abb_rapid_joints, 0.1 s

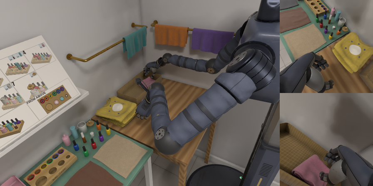R joints 29 12 0 62 12 -41 0, 701 -327 103, 24 -1 -97, 97 -10 24, 34, tips 15 22 124, 21 72 125, 4 72 125, -12 72 122, -27 74 109. L joints 41 36 -67 107 28 -75 149, 529 92 154, 31 -65 -70, -36 -76 55, 40, tips 15 -19 124, 21 -74 125, 4 -75 126, -12 -75 122, -28 -77 109. Torso joints 850. Base. Camera 95 819 858, 43 -70 -58, -88 -47 -8
T_ROB_R: MoveAbsJ [28.8,12.2,0.2,62.4,11.6,-40.6,-0.4], vmax, fine, tool0;
T_ROB_R: g_MoveTo 34.4;
T_ROB_R: Set_thumb [15.1,22.2,124.1];
T_ROB_R: Set_index [21.0,71.6,125.1];
T_ROB_R: Set_middle [4.1,71.7,125.0];
T_ROB_R: Set_ring [-12.5,72.0,121.6];
T_ROB_R: Set_little [-27.3,73.9,109.0];
T_ROB_L: MoveAbsJ [40.7,36.4,-67.0,106.6,27.9,-75.2,148.7], vmax, fine, tool0;
T_ROB_L: g_MoveTo 40.2;
T_ROB_L: Set_thumb [15.1,-19.3,124.1];
T_ROB_L: Set_index [21.3,-74.3,125.1];
T_ROB_L: Set_middle [4.4,-74.6,125.6];
T_ROB_L: Set_ring [-12.5,-75.1,122.0];
T_ROB_L: Set_little [-27.9,-76.7,109.3];
Set_torso [849.8];
Set_base [0.0,0.0,0.0];

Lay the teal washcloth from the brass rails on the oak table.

T_ROB_R: MoveAbsJ [26.1,12.2,0.7,68.4,11.0,-43.0,0.7], vmax, fine, tool0;
T_ROB_R: g_MoveTo 34.3;
T_ROB_R: Set_thumb [15.0,22.3,124.2];
T_ROB_R: Set_index [21.2,72.3,125.0];
T_ROB_R: Set_middle [4.2,71.6,125.0];
T_ROB_R: Set_ring [-12.4,72.4,121.7];
T_ROB_R: Set_little [-27.1,73.6,108.8];
T_ROB_L: g_MoveTo 40.3;
T_ROB_L: Set_thumb [15.3,-18.8,124.4];
T_ROB_L: Set_middle [4.5,-74.5,125.7];
T_ROB_L: Set_ring [-12.5,-75.2,122.1];
T_ROB_L: Set_little [-27.9,-76.9,109.3];
